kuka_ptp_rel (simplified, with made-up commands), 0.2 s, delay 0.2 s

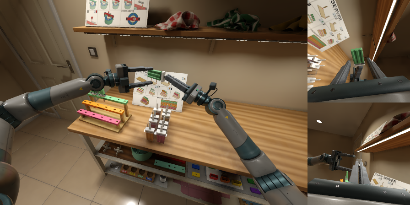R joints 47 19 -40 99 -72 23 -47, 692 88 1230, 33 89 30, 94 -32 -9, 5. L joints 70 64 -67 115 -82 13 79, 686 182 1233, 62 -78 -7, 8 -3 100, 64. Torso joints 751. Base. Head 14 37. Camera 140 23 1491, 77 20 -60, 25 -97 0

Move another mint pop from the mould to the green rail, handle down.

R: PTP_REL {A1 -0.02, A2 -0.02, A3 0.05, A4 -0.04, A5 0.04, A6 0.05, A7 -0.05}
R: GRIP(0.0)
L: PTP_REL {A1 1.70, A2 -2.48, A3 -1.87, A4 -1.22, A5 -8.00, A6 0.02, A7 8.12}
